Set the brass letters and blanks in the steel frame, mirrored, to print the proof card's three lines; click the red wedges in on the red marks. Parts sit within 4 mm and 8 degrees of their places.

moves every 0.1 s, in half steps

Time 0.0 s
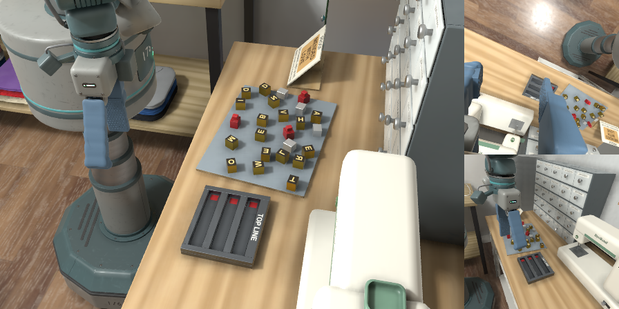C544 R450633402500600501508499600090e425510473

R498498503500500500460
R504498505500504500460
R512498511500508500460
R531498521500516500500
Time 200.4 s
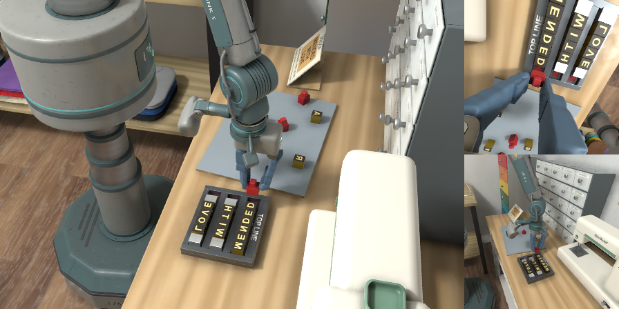C544 R502692425500600501403499525022e468545460

R500524500
R498514503
R499504502
hold
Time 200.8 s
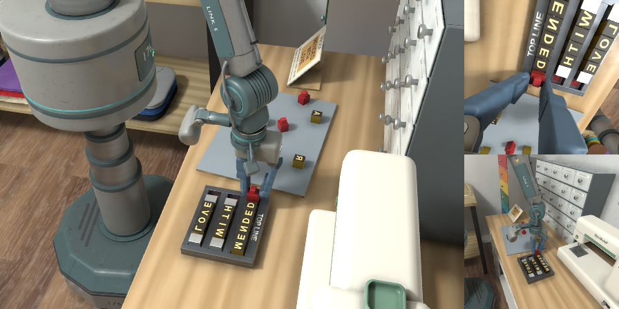C544 R502696425500600500403500524022e469548459

hold
hold
R497498501
R497500498
R495504497
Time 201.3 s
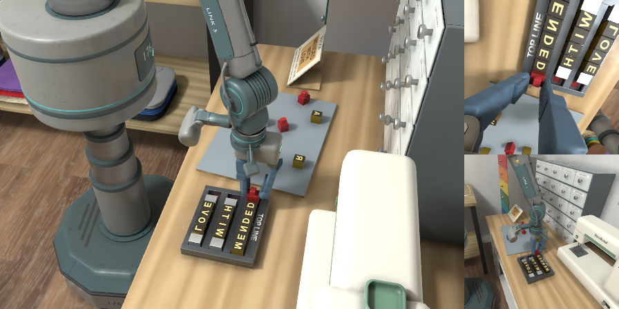C544 R502696424500600501403499524022e469549459

R497506498
R499506502498500499500
R501504503
R499504504
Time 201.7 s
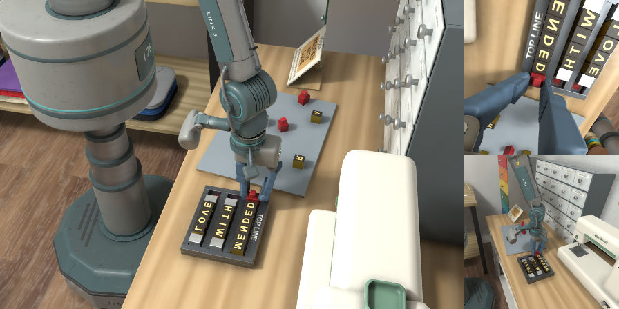C544 R502698424500600500403500524022e469550458

R498506503
R499506502
hold
hold
R497498501500500500510
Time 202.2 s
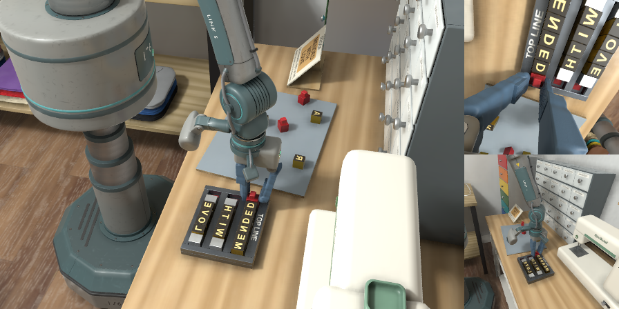C544 R502699424500600500403500524022e470551458

R496498502500500500505
hold
hold
hold
hold
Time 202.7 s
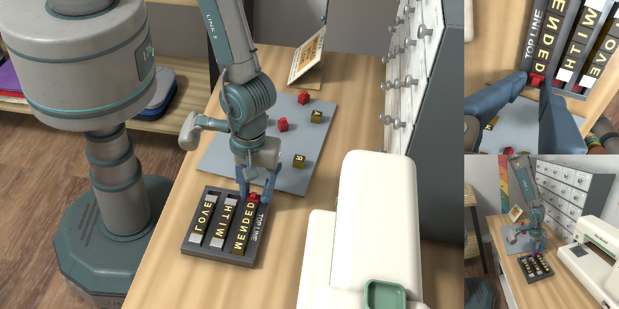C544 R501699424500600500403500524028e469551458

hold
R499490502
R499480502
R499464502
R499456504
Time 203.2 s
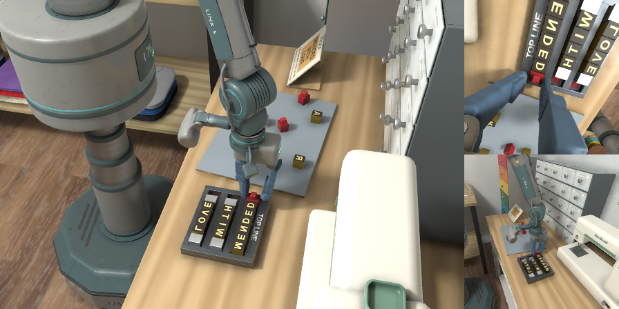C544 R501695424500600500403500524028e468548459

R504460515500494500500
R513470531500488500500
R524484557500480500500
R535492580500472500500
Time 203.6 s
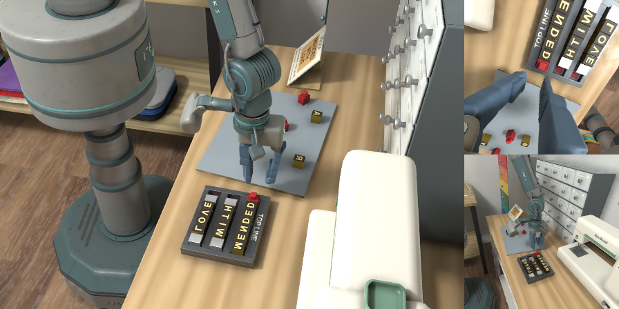C544 R504689430500600500401500516028e469543464

R544496603500464500500
R551496617500460500500
R553498624500456500500
R555498625500456500500
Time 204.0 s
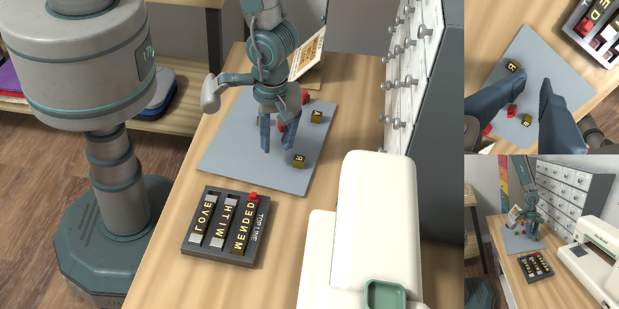C544 R514689453500600499401499488028e478540478

R555498625501456498500
R555498625501456498500
R553498624503456499500
R555500622502456501500
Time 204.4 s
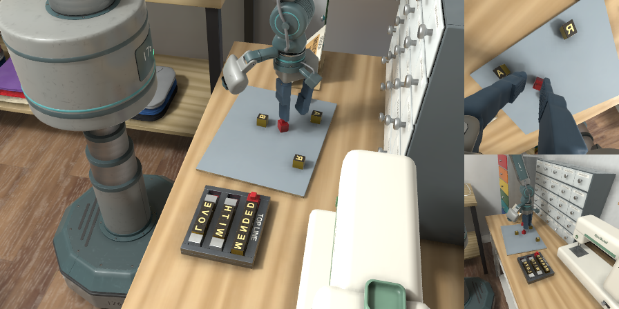C544 R525689479500600499410499457028e486539494

R550504614501460498500
R545508601501464498500
R531510575501474498500
R521510551503482499500
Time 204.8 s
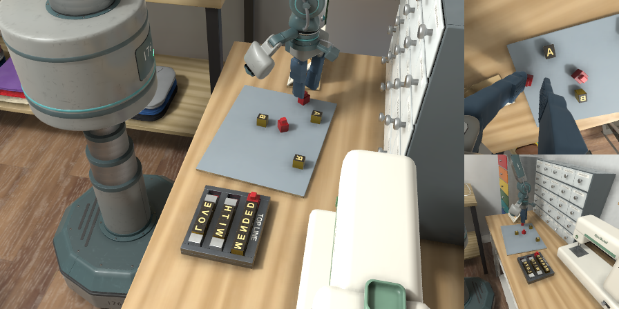C544 R534691500500600499424499435028e492542508

R509508526
R503504509501496498500
hold
hold
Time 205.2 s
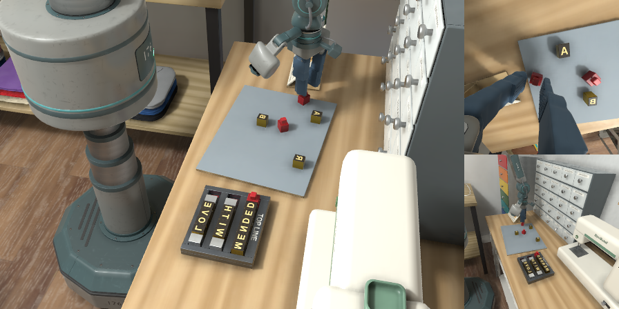C544 R536693503500600500427500432028e493543510

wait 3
R498498499
hold
R498498499
hold
hold
R502502494
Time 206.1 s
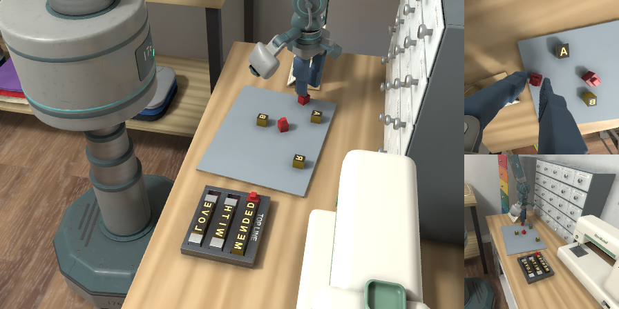C544 R536693503500600500427500432028e493543510

R504508491500502500500
R503516492
R499522497
R498524499
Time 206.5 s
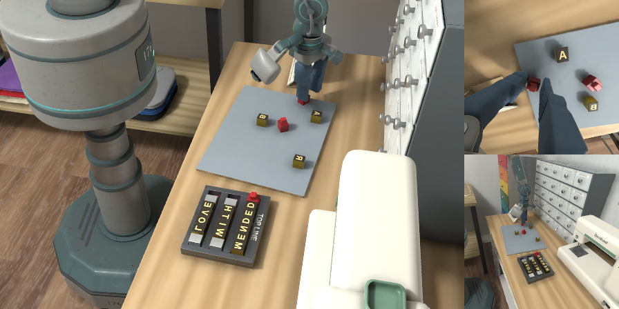C544 R537696501500600500426500433028e494546509

R500522500
R501514503
R499508504
R499502502
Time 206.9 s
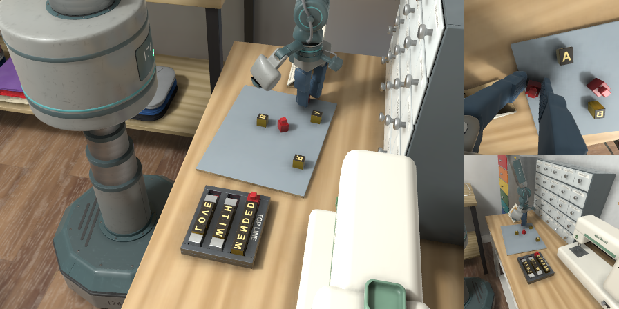C544 R537700502500600500426500433028e496550509

hold
hold
hold
R499498502500500500472
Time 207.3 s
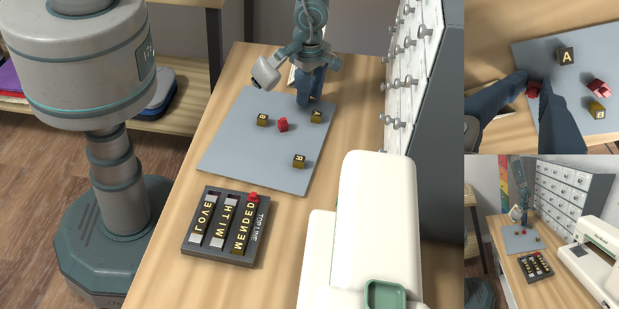C544 R537700502500600500426500433028e496550509

hold
hold
hold
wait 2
R497486501
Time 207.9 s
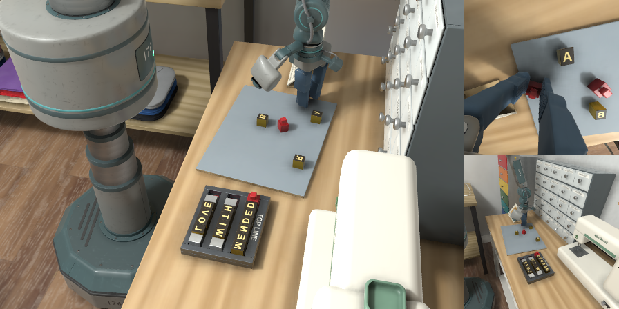C544 R537700502500600500426500433022e496550509

R497472501
R497454501
R498444499500502500500
R496446492500512500500
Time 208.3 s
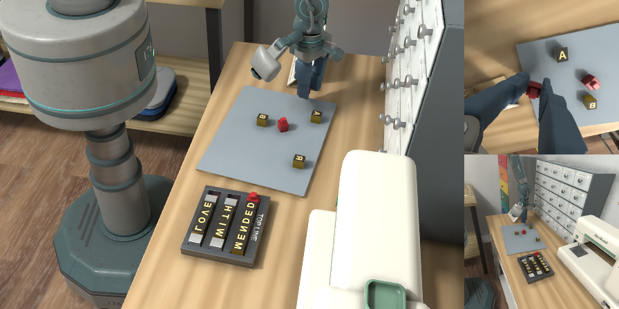C544 R537692502500600500426500433022e493543509

R490458483500526500500
R481476468502550501500
R473490455502572501500
R466498440500592500500
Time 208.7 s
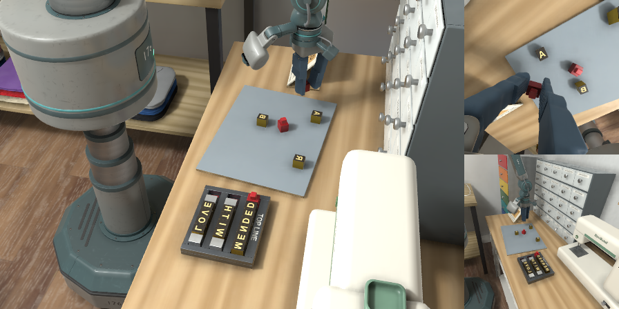C544 R534687495500600500407500462022e489539505

R461498432500604500500
R461498430500610500500
R458498430500612500500
R458498430500614500500
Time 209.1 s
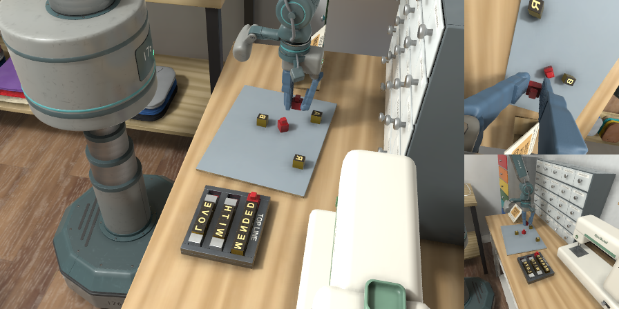C544 R526687481500600500408500539022e485538495

R459498429500614500500
R459498429500612500500
R459498429500612500500
R458496430500614500500
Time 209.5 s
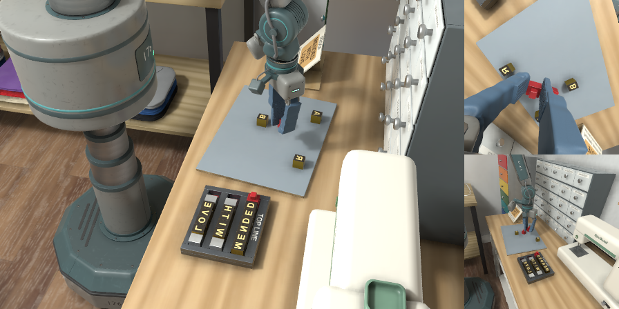C544 R518687465500600500467500594022e480537485

R458496430500614500500
R460498431500612500500
R461498430500612500500
R459498429499612502500
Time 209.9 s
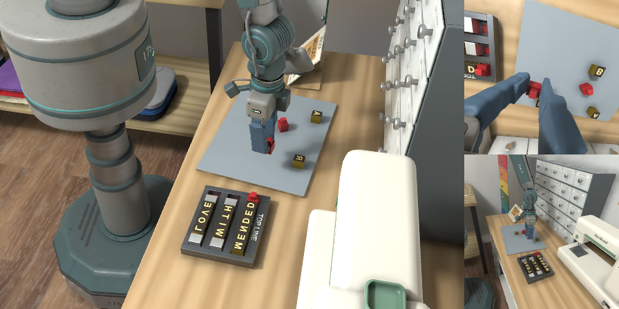C544 R510687450500600501547499588022e475538475

R458496430497612501500
R458496430498612499500
R461496432498610499500
R464500439500600500500
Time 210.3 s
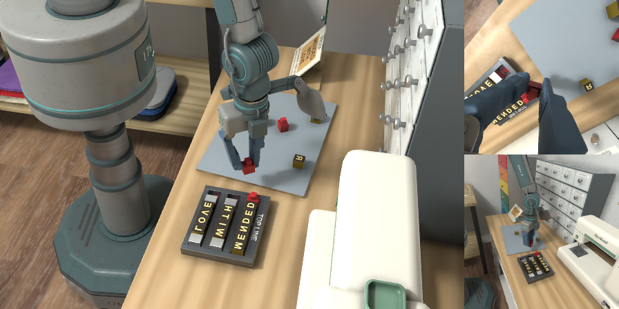C544 R502687435500600501597499526022e468539466

R469504450499584502500
R477512463497560501500
R484522477497540501500
R492528490498520499500
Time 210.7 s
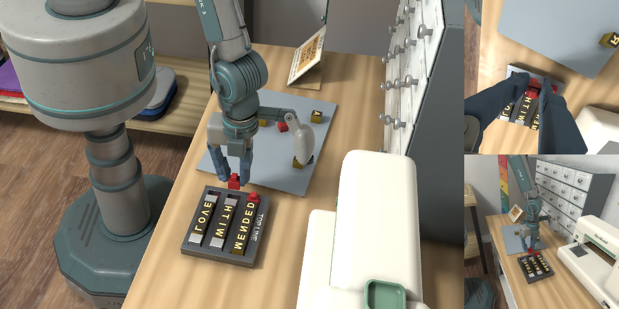C544 R497690426500600500598500478022e466543461

R497528498
R499520502
R499512502
hold
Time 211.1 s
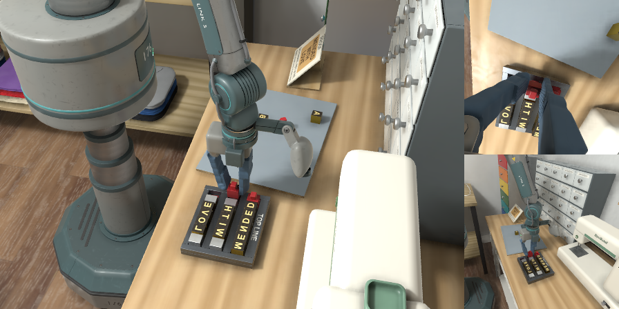C544 R497695426500600500597500476022e467546459

R498500503
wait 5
R498496503
hold
hold
hold
R500498500
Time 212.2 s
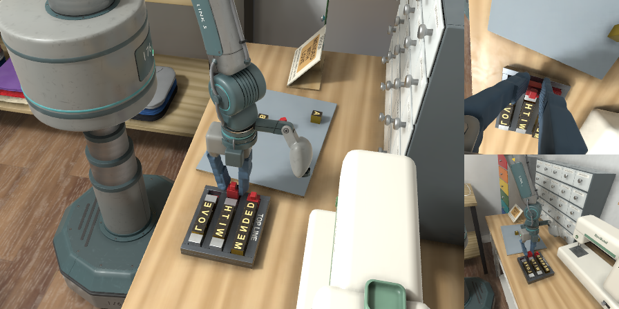C544 R497696426500600500597500476022e467546459

R498500496
R496504495
R498506496
R500506500
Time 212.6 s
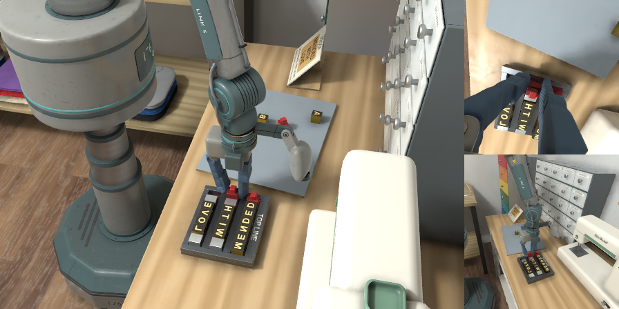C544 R497697425500600500597500476022e467548458

R501506503
R498506503
R498506503
R499506502
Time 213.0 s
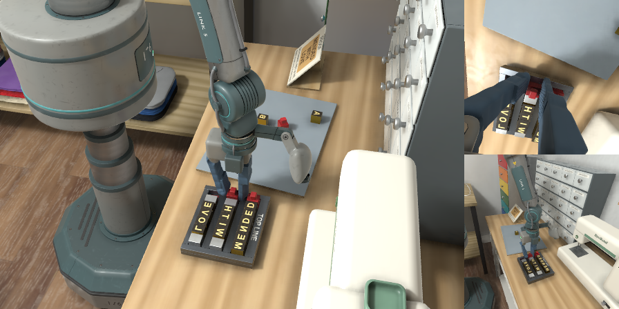C544 R497699425500600500597500476022e468549457

R501502503
hold
hold
R499498502500500500510
R499498502500500500505
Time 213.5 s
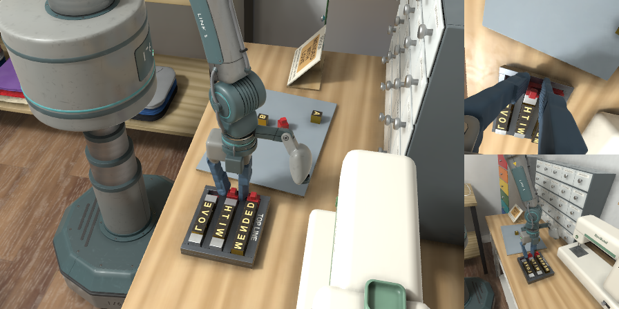C544 R497699425500600500597500476024e468549457

hold
hold
hold
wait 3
R499490502
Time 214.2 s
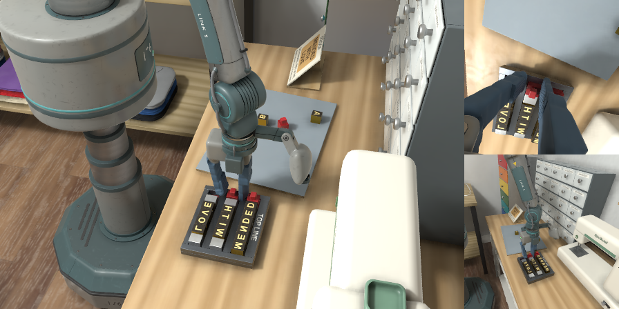C544 R497699425500600500597500476028e468549457

R498480503
R498466503
R499458504
R507458515500508500500
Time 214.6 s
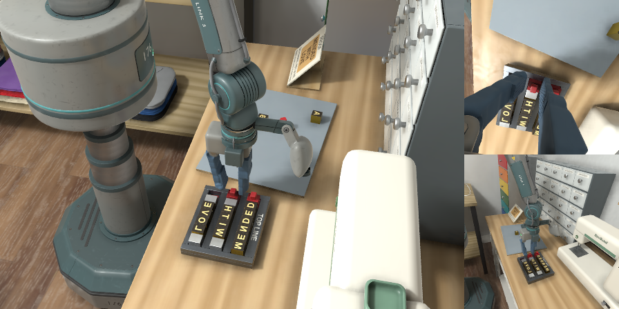C544 R497693425500600500597500476028e466545459

R515470532500516500500
R529482554500530500500
R542492577500544500500
R553496599500556500500
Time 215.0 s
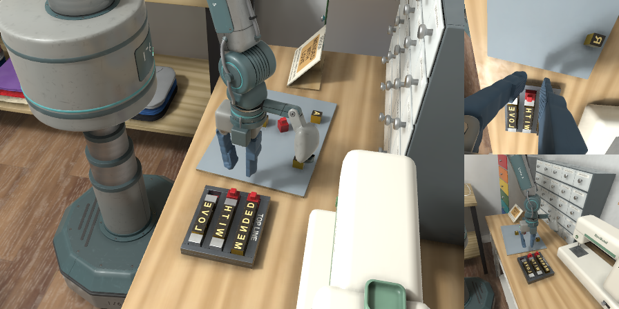C544 R503689436500600500590500456028e470541466

R561498617500564500500
R565498622501568498500
R563500621501568498500
R558504610503564499500
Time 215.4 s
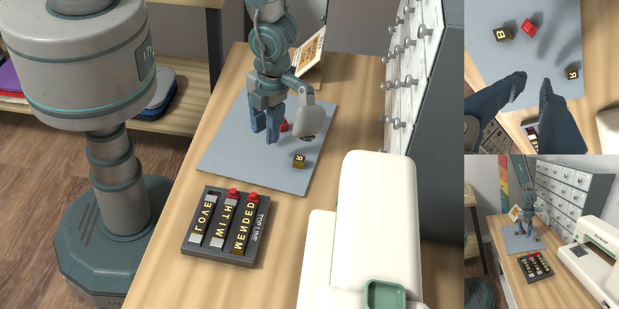C544 R516690460500600499560499420028e480539481

R552508598503556499500
R540510573501542498500
R524510550501528498500
R511508527501514498500
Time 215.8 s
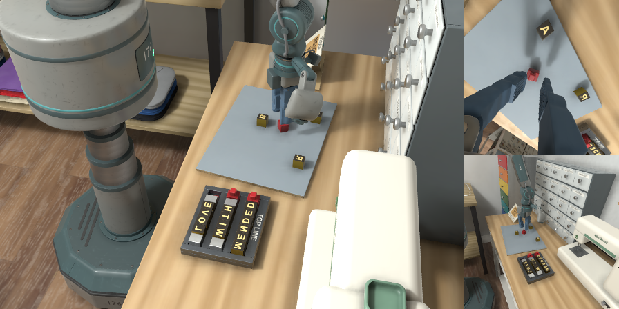C544 R524692476500600499531499405028e486541492

R503504509
hold
R500498500502500501500
R499498502
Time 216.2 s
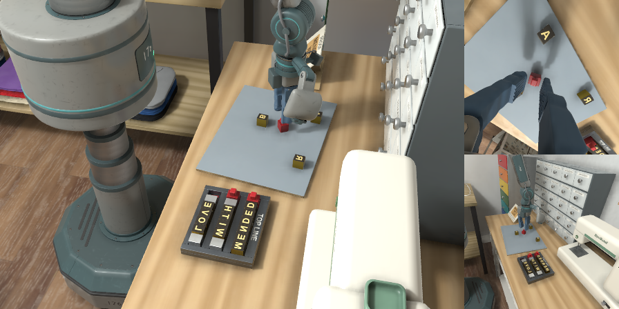C544 R525693477500600500529500404028e487542492

hold
hold
hold
R502500504
R507506505498500499500
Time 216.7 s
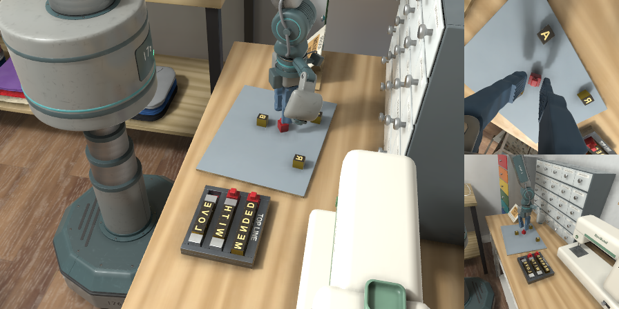C544 R525693477500600500529500404028e487542492

R507516505
R502522504
R501524503
R499522502
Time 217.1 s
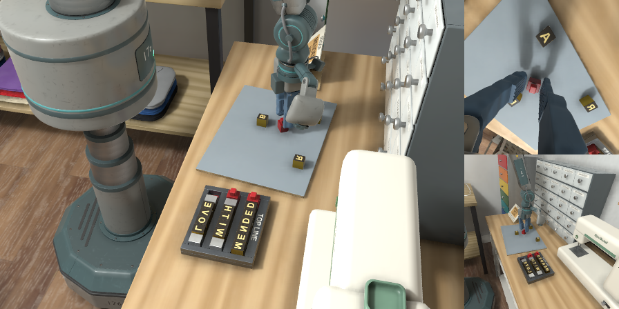C544 R526698478500600500529500404028e490546492

R498516503
R498508503
hold
hold
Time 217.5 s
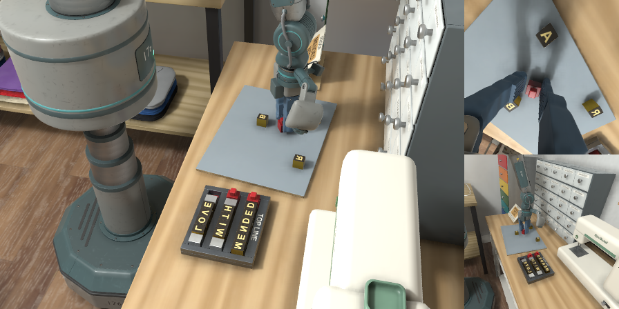C544 R526700478500600500529500404028e491548492

hold
R499498502500500500472
hold
hold
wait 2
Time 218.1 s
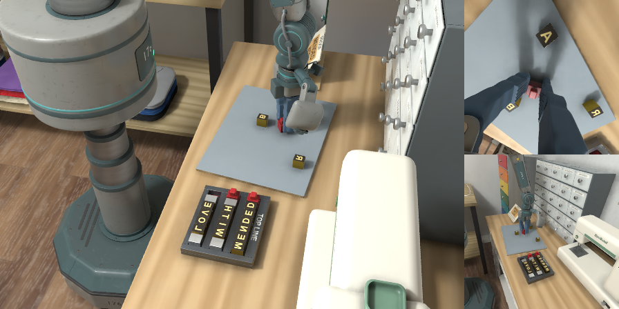C544 R526700478500600500529500404022e491548492

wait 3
R499486502
R498472503
R498452503
R496442499
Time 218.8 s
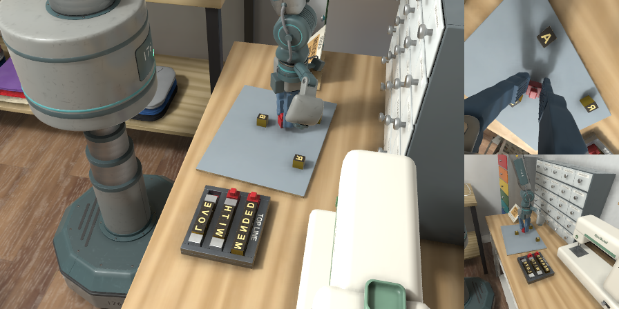C544 R526695478500600500529500404022e489544493

R490446490500494500500
R480460479500486500500
R465478459500476500500
R451490440500464500500
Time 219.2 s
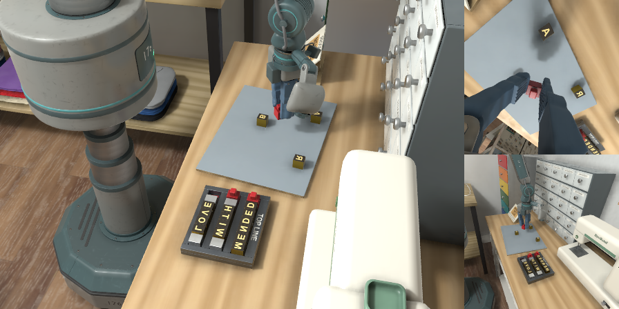C544 R522687473500600500538500408022e483537491

R434498423500454500500
R424498412499448502500
R421496407499444502500
R421496407497442501500
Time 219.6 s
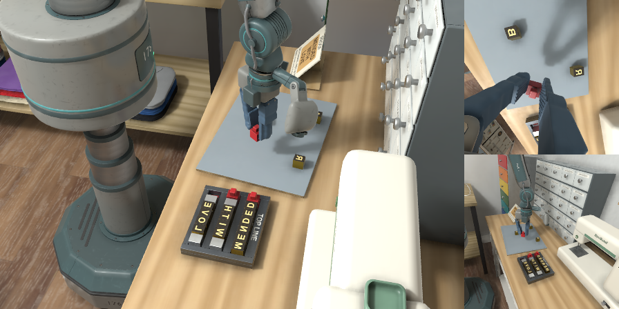C544 R508687456500600501569501428022e475536478

R423498406497442501500
R424498409499444502500
R430500418499450502500
R441504431497458501500
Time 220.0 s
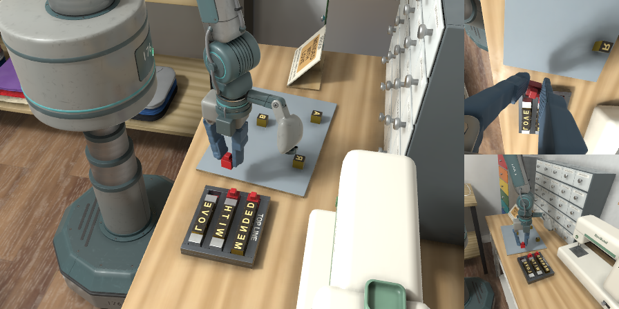C544 R493687436500600501592500460022e464537465

R458512452497470501500
R473520469499480502500
R486528485
R495530497
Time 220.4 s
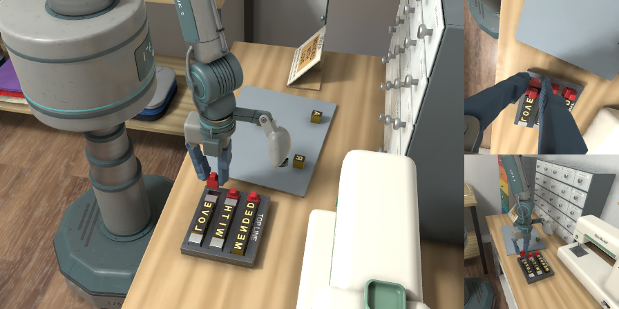C544 R487692428500600501597501476022e461541459

R498522503498500499500
R501512503
hold
R499500502
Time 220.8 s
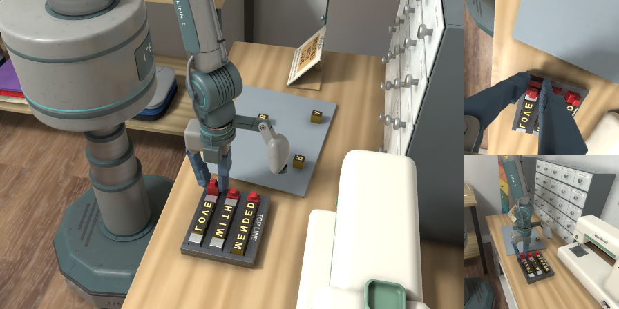C544 R487695428500600500597500476022e463543457

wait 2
R498498499
R498500496
R498504496
R497506498
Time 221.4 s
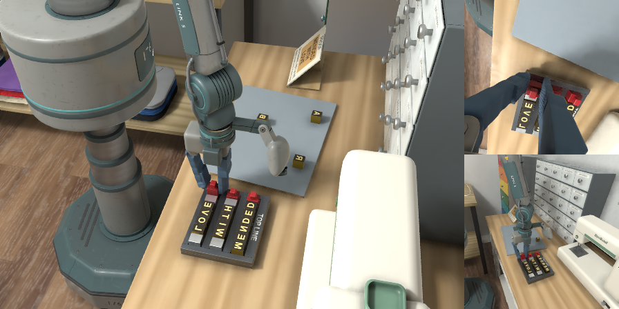C544 R487696428500600500597500476022e463544457

R497506501
R498506503
R499506504
R499506504
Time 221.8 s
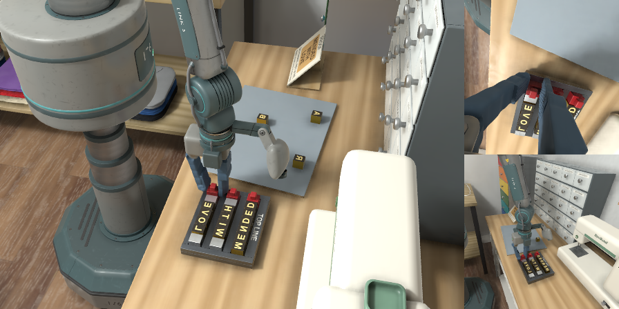C544 R487698428500600500597500476022e463546456

R499506502
hold
hold
R499498502500500500510
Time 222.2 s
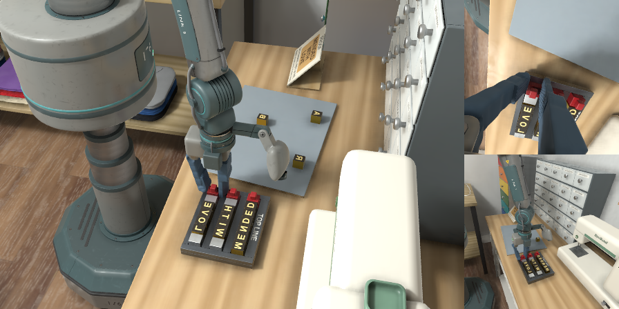C544 R487699428500600500597500476022e463546456

R499498502500500500505
hold
hold
hold
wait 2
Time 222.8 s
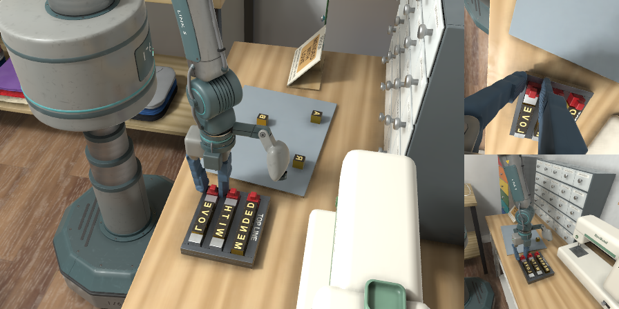C544 R487699428500600500597500476027e463546456

R499484502
R499470502
R496462502
R494464501
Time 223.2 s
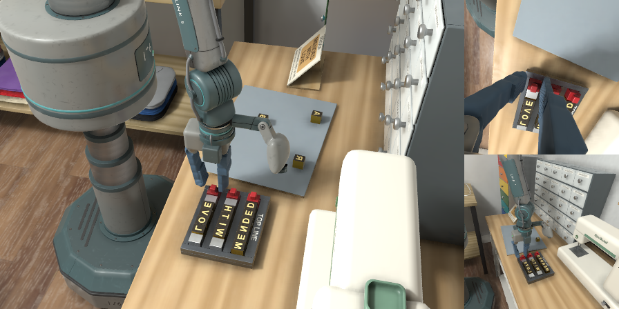C544 R487693428500600500597500476027e462543457

R488472499
R481482496
R476494496
R477500494
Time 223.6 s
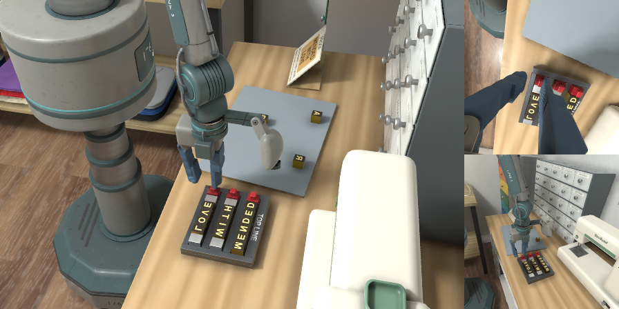C544 R483691427500600500597500476027e459539458

R485506497
R493510500
R497512501
R499512502
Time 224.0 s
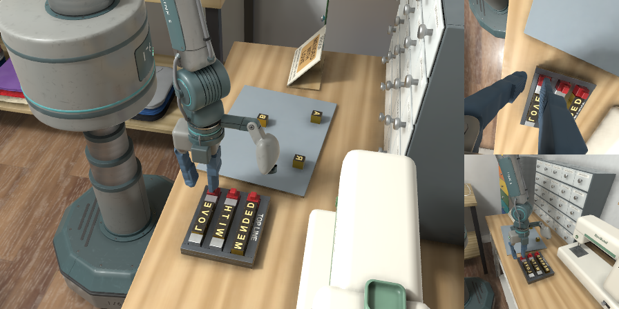C544 R482693426500600500597500476027e459541456

R499514502
R499518502
R499518502
hold
hold
